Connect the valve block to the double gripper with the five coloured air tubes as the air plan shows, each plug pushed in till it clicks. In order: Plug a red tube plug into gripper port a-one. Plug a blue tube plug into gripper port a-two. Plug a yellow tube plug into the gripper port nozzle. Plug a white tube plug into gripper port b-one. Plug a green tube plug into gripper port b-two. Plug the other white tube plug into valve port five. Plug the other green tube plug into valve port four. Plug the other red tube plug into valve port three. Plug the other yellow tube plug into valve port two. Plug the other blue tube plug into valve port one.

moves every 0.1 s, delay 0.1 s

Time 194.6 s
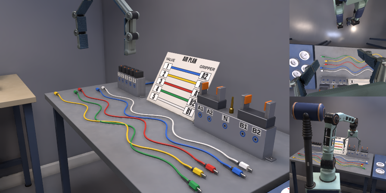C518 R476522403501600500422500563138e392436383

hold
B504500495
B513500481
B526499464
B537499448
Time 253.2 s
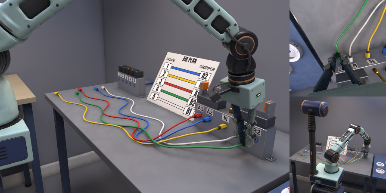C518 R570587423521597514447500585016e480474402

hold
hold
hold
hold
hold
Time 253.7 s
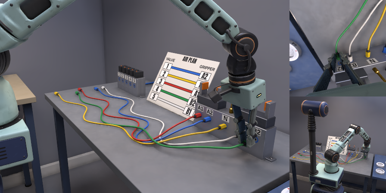C518 R570587423522597514447500585016e480474402

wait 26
R502499501500499501500
R504499503
R506500503500499500500
R506500504
R507500504
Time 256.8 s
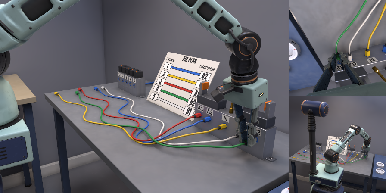C518 R571587424521597514446500584016e482476403

R507500504
hold
R503500502
hold
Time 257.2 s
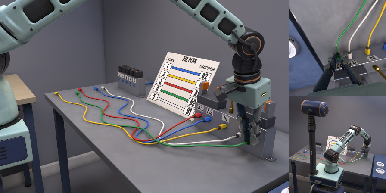C518 R573587425521597514446500584016e482477403

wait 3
R505500503
R508500505
R510500506
R510500507
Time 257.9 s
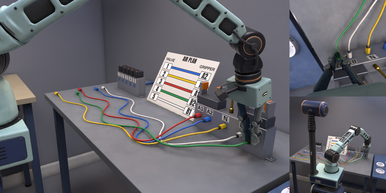C518 R574586426520597514446499584016e483479404

R511500507
R511500507
hold
R508500505
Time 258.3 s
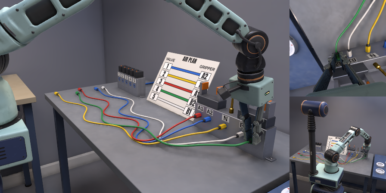C518 R575586426519597513446499584016e484481405

R503500502
R498500498
R497500498
hold
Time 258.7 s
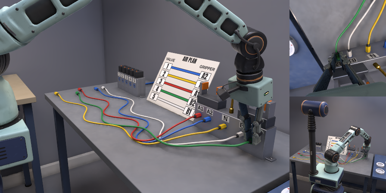C518 R575587426522597514446500584016e483478404

hold
R500499500500500500500
hold
hold
hold
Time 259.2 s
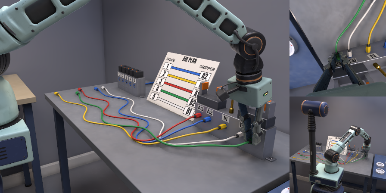C518 R575587426522597514446500584016e483478404

R500500500
hold
hold
hold
R500500500500500500514
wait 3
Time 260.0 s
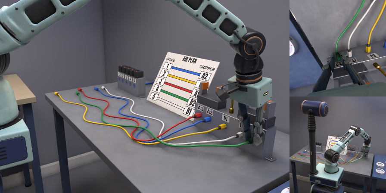C518 R575587426522597514446500584030e483478404

hold
hold
R498494498
R495488498
R488480502
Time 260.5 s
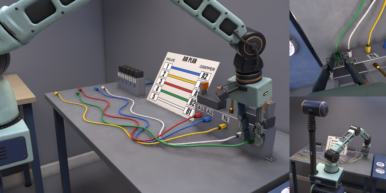C518 R575585426522597514446500584030e482476404

R480475509
R470475517
R462478523
R458481525
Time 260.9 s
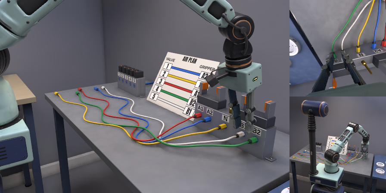C518 R564575431522596514446500584030e472464406

R456483526
R455484526
R455486526
R455487525
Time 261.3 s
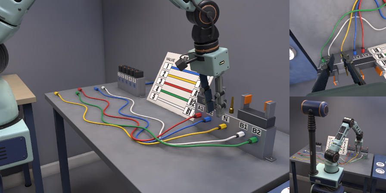C518 R545568443523596514446500584030e457452411

R455488525
R455488525
R455488525
R455489525
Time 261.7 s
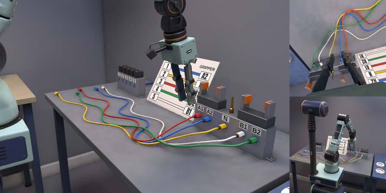C518 R526563454523596514446500584030e443444413

R456489524499500501500
R460490522
R466492519
R477495513
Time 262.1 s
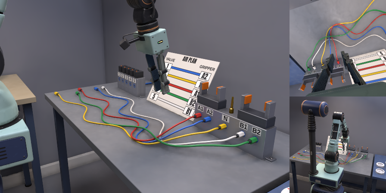C518 R508558464523596514446501584030e432440414

R486497508
R493499504
hold
hold
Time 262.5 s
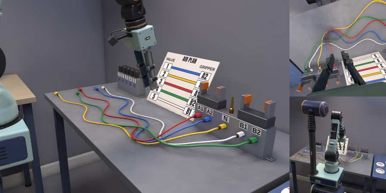C518 R502557467522597514446501584030e430440414

hold
hold
B500502500
B500506500
B500510500
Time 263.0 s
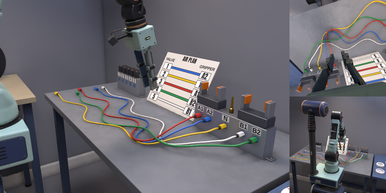C518 R502557468522597514446500584030e429440415

B500515500
B501519499
B501522499
B501525500
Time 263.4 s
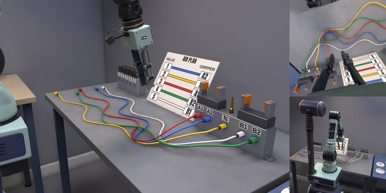C518 R499557473522597514446500584030e425440421

B500528500
B500531499
B500533499
B501535499
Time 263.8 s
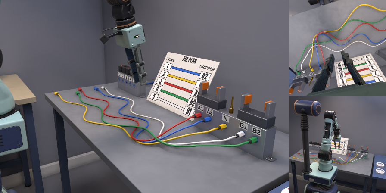C518 R492557484522597514446500584030e418440432

B501537500
B501538500
B501538499
B501538499
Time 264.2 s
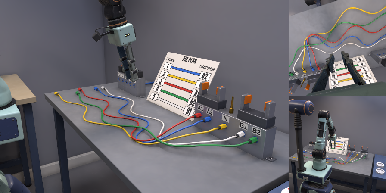C518 R484557498522597514446500584030e410440446

B501538499
B501537499
B500535499
B500533500
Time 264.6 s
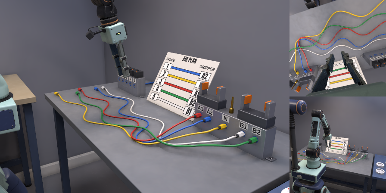C518 R476557511522597514447500585030e402440460

B501531500
B501529499
B501526499
B500523500
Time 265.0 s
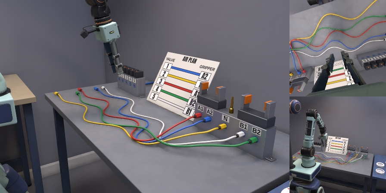C518 R469557522522597513447500585030e395440471

B500519500
B500515500
B500511499
B500507500
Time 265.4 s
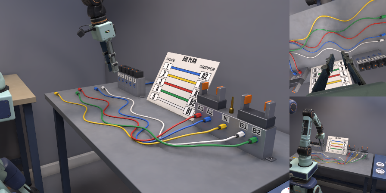C518 R465557529522597513447500585030e391440477

hold
hold
hold
R499501503500498500500
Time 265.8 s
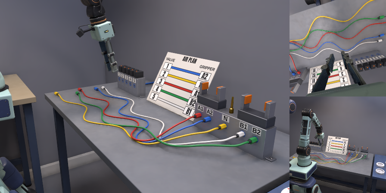C518 R464557530522597514447500585030e391440477

R498502508500496500500
R496503515500492500500
R494505521500488500500
R492507527500485500500
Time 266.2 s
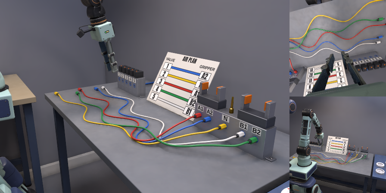C518 R463558534521597515440500580030e393441479

R492508531500483500500
R491508532500482500500
R491508533501481500500
R491508532501482500500
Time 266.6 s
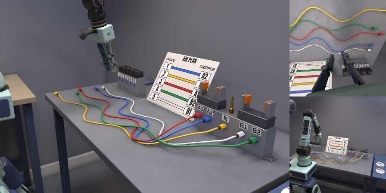C518 R460561548516597519421501562030e399444484

R491508532501482500500
R491508533501481500500
R491508532501481500500
R491508532500482500500
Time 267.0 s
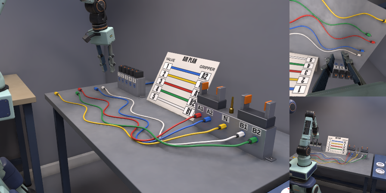C518 R456565562510597524407500538030e406448489

R491508533500482500500
R491508533501482500500
R491508532501482500500
R491508532501482500500
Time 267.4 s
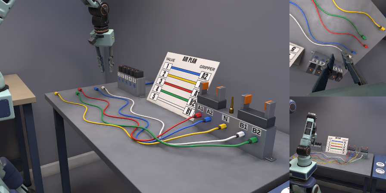C518 R453568576503597525401500511030e413455496

R490508533501482500500
R491508532501482500500
R491508531501482500500
R492511529500483500500
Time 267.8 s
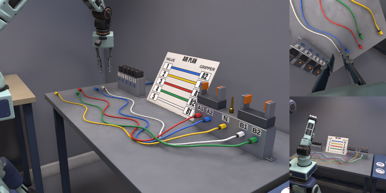C518 R449572590496597525401500484030e419464504

R492514527500483500500
R494518524501484500500
R494521521501485500500
R496525515501487500500
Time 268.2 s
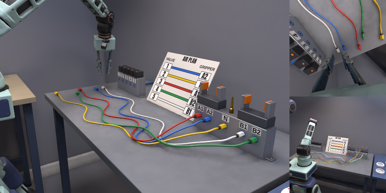C518 R446578601489597523409500460030e424476512

R497527510501489500500
R498523505501492500500
R499515502
R500507500500499500500
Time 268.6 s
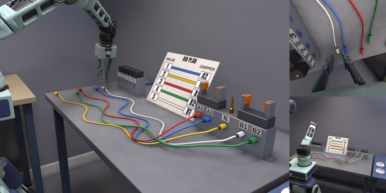C518 R445589605486597522416500446030e426484516

hold
hold
hold
R500504500
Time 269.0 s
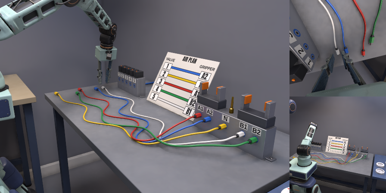C518 R445590605486597521416500446030e427484516

R500509500
R500515500
R500518501501500499500
R500516501
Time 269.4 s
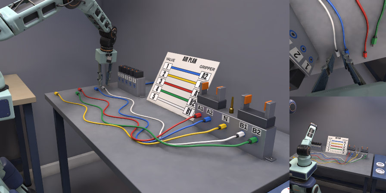C518 R445595605486597522416500446030e427487517

R499512500
hold
R500502500
hold
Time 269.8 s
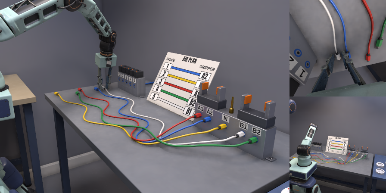C518 R445599605487597522416501446030e428488518

R500500500500500500470
hold
hold
hold
hold
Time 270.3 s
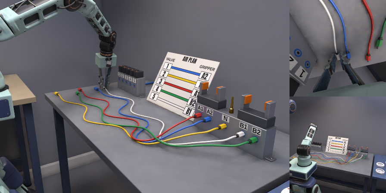C518 R444599605487597522416501446016e428488518

hold
hold
hold
R500495500
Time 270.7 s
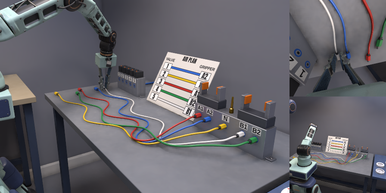C518 R445599605487597522416501446016e428488518

R501488499500501500500
R503477497500504500500
R504468494500507501500
R507464489499512501500
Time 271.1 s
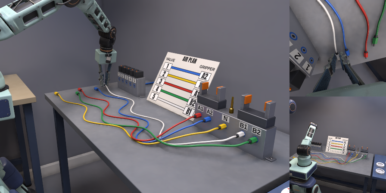C518 R446590604488596523413501451016e426482515

R509465486499516500500
R510467484500518500500
R511469484500518500500
R512474483499518501500
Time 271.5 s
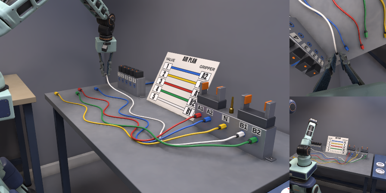C518 R450575597494596526403501475016e421469508

R512480483499518501500
R512485483500519500500
R513489482500519500500
R513493481499518500500
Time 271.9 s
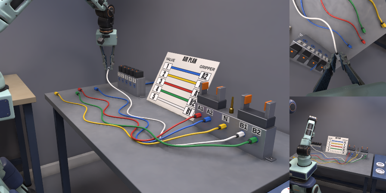C518 R455568590501596527400500503016e416461502

R513496481499518500500
R513498481499518500500
R513499481499518500500
R513500481500518500500
